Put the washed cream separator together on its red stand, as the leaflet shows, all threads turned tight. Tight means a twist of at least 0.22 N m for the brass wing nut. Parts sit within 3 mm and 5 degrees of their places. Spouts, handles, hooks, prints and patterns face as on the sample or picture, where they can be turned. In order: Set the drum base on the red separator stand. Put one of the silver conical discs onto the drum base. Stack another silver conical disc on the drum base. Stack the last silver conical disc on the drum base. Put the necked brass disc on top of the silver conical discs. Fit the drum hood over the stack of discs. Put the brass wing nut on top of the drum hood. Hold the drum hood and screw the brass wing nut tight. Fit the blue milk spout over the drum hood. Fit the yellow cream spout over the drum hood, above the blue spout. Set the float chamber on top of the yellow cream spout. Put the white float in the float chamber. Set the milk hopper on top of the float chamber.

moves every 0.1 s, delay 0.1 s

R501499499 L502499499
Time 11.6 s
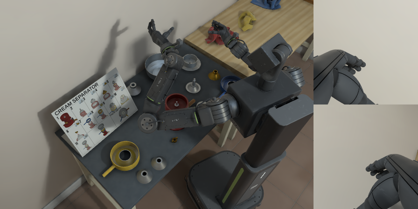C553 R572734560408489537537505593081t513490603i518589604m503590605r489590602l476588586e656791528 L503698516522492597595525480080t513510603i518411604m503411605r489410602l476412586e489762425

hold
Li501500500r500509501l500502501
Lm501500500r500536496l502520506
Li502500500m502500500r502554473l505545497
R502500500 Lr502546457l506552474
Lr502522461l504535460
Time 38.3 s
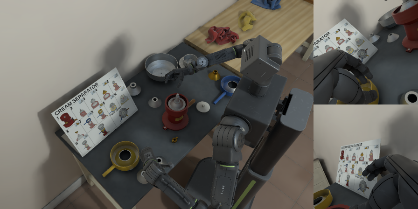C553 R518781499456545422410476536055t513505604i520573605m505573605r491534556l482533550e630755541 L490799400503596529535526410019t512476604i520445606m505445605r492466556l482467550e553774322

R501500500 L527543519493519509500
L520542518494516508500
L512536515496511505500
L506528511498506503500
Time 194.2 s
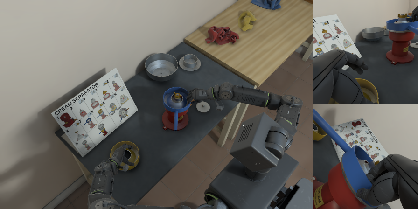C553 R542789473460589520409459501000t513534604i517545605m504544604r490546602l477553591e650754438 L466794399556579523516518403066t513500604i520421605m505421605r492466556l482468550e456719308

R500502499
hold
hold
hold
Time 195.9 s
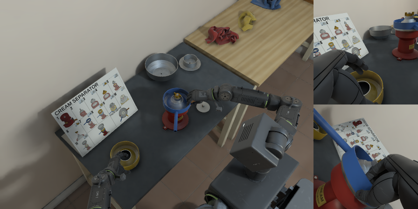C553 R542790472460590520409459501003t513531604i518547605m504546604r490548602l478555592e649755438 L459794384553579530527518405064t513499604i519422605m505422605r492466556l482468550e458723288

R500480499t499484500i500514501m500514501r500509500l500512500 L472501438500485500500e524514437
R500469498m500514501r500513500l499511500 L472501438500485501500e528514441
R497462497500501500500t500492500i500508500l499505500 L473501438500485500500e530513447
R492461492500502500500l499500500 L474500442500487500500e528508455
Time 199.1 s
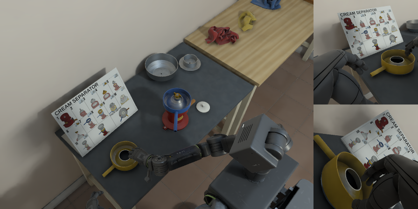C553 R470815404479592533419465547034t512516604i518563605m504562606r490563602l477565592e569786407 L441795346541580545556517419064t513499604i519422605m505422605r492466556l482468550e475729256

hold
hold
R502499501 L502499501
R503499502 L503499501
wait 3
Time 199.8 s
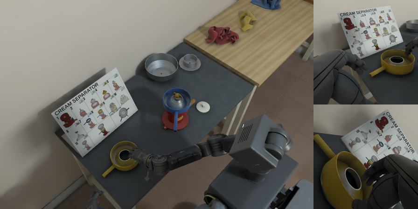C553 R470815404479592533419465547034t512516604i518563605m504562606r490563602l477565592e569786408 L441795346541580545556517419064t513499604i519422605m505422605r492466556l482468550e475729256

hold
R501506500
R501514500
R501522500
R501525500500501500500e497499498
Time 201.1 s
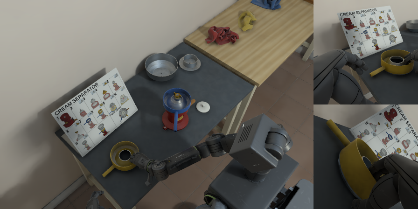C553 R470829405480592533419465548034t512516604i518563605m504562606r490563602l477565592e568785407 L441795346541580545556517419064t513499604i519422605m505422605r492466556l482468550e475729256

hold
Rt500505500i500495500m500494499r500495500l500496500
hold
Rt500505500r500495500l500496500
Rt500504500i500495500m500495500r500495500l500496500
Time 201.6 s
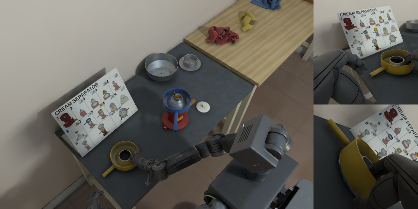C553 R470829405480592533419465548026t513520604i518558605m504557605r490559602l477561592e568785408 L441795346541580545556517419064t513499604i519422605m505422605r492466556l482468550e475729256

Rt500504500i500495500r500495500l500495500
Rt500504500m500496500r500495500l500495500
Rt500504500i500495500m500495500r500495500l499500500
Rt500504500i500495500r500495500l500501500
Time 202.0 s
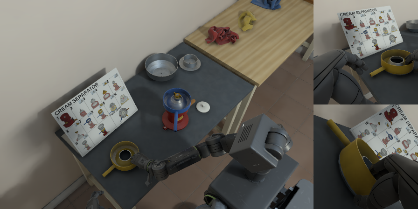C553 R470829405480592533419465548017t513524604i518553605m504553605r490554602l477557592e568785408 L441795346541580545556517419064t513499604i519422605m505422605r492466556l482468550e475729256

Rt500504500i500495500m500496500r500495500
Rt500504500i500495500m500495500r500495500
Rt500505500i500495500r500495500
Rt500505500i500495500m500495500r500499500
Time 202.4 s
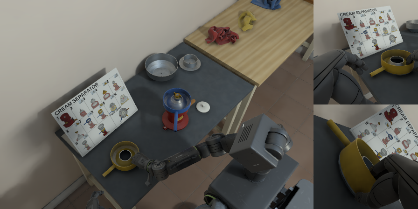C553 R470829405480592533419465548005t513529605i518547606m504547605r490548603l477558592e568785408 L441795346541580545556517419064t513499604i519422605m505422605r492466556l482468550e475729256

Rt500505500i500495500m500495500
Rt500502500m500498500r500498499
Rt501511496i499493497m500499499l500499500
Rt503523489i498487493m500497497r500497499
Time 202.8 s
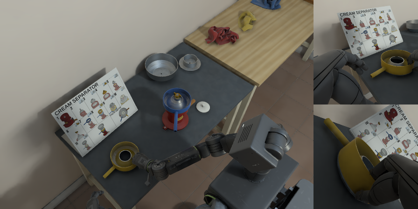C553 R470829405480592533419465548002t512530605i518546607m504544606r490548603l477559592e568785408 L441795346541580545556517419064t513499604i519422605m505422605r492466556l482468550e475729256

Rt504530484i498485492m500495496r500495498l500498500
R501499500501500500500t504528485i499488494m500494496
R501494500t504527486i499486493m500493496r501494497
R501487500l500497499
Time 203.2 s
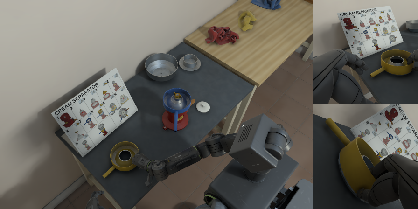C553 R470829405480592534419465547000t513534604i518543605m503544604r489548603l477558592e568785407 L441795346541580545556517419064t513499604i519422605m505422605r492466556l482468550e475729256

R502476500500499501500m501493497 L502498500
R502465500500496501500r501496498
R504456499500492501500
R507449498500486501500e508489529
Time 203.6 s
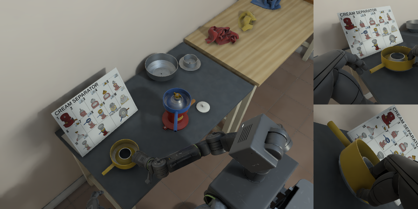C553 R470822405480592533418465546000t513533604i519543605m504543604r490547602l477556591e569784409 L441795346541580545556517419064t513499604i519422605m505422605r492466556l482468550e475729256

R509447497501481501500e510486535
R511447497501478501500e512482538
R512448496501477501500e512480537
R513448496500476501500
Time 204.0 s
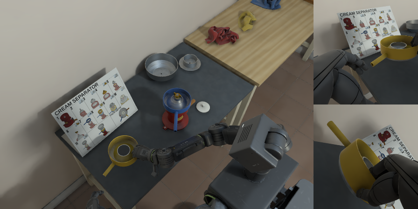C553 R472806404473592528411465529000t513533604i519543605m504543605r490547602l477556591e572781419 L441795346541580545556517419064t513499604i519422605m505422605r492466556l482468550e475729256

R513449496500476500500
R513449496500476500500
R512450497500476501500
R512450497500476501500
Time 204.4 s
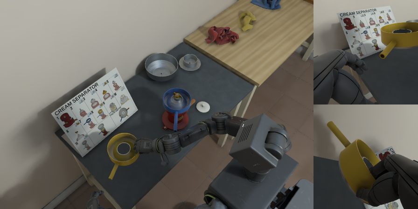C553 R476790402467592521406466504000t513533604i519543605m504543605r490547602l477556591e575773431 L441795346541580545556517419064t513499604i519422605m505422605r492466556l482468550e475729256

R512450497500477501500e506464530
R512449496500477501500
R512449496499477501500
R512449496499476501500
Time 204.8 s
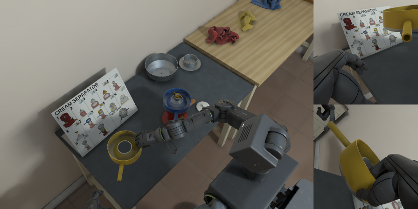C553 R479773400463592511409466477000t513533604i519543605m504543605r490547602l477556591e578759442 L441795346541580545556517419064t513499604i519422605m505422605r492466556l482468550e475729256

R512448497499476501500
R512448497499476501500
R511450497499478501500
R510454497499480501500
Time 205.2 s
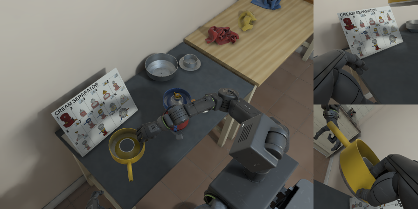C553 R482759399461592502416466457000t513533604i519543605m504543605r490547602l477556591e579750447 L441795346541580545556517419064t513499604i519422605m505422605r492466556l482468550e475729256

R509461498499484501500
R507469498499487501500
R506479499
R504488499499495501500
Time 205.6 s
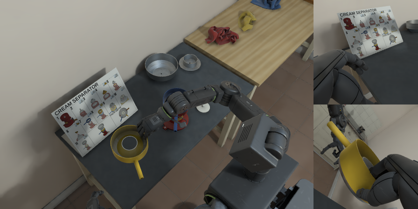C553 R485747398462592494426466443000t513533604i519543605m504543605r490547602l477556591e578742449 L441795346541580545556517419064t513499604i519422605m505422605r492466556l482468550e475729256

hold
hold
hold
hold
B501498500
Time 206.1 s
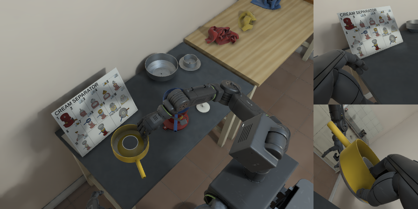C553 R485746398462592493427465441000t513533604i519543605m504543605r490547602l477556591e578741449 L441795346541580545556517419064t513499604i519422605m505422605r492466556l482468550e475729256

B503493500
B506484500
Rt502527486r500497499l501499500 L502498502500500501500 B510475501
B514466501
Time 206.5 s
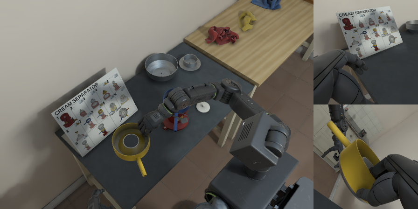C553 R486746401462592493427466441000t513533604i519543605m504543605r490547602l477556591e580741452 L442795350541580545556517419064t513499604i519422605m505422605r492466556l482468550e476729259

R503499504 B517459501
B520453500
B522447501
Rl499500500 B524442501
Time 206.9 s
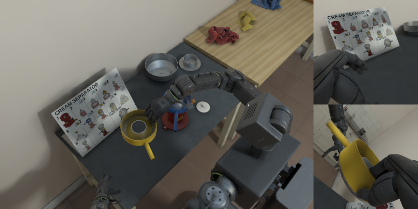C553 R494746420462592493427465441000t513533604i519543605m504543605r490547602l478556591e586741468 L450795368540580545556518419064t513499604i519422605m505422605r492466556l482468550e483729275

L502499500 B526437501
B527435501
B528433501
B528433501
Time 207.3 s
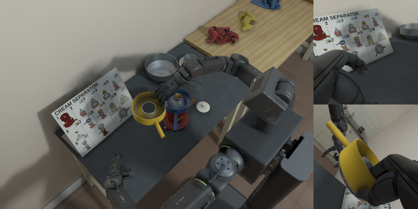C553 R505746446462592493428465440000t513533604i519543605m504543605r490547602l477557591e596741494 L461795393540580545556518419064t513499604i519422605m505422605r492466556l482468550e494729300

B528433501
B527435502
B526437501
B524441501
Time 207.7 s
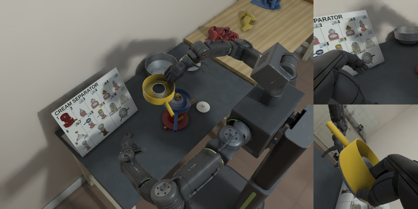C553 R516746473462592492428465440000t513533604i519543605m504543605r490547602l477557591e607741521 L472795420540580545557517419064t513499604i519422605m505422605r492466556l482468550e506729327

B522447501
B519453501
B516460501
B513467501
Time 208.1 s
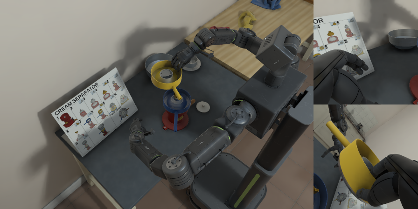C553 R525746494462592492428465440000t513533604i519543605m504543605r490547602l477557591e616741544 L481795442539580545557517420064t513499604i519422605m505422605r492466556l482468550e515729349

B511475500
B507483500
B503492500
hold
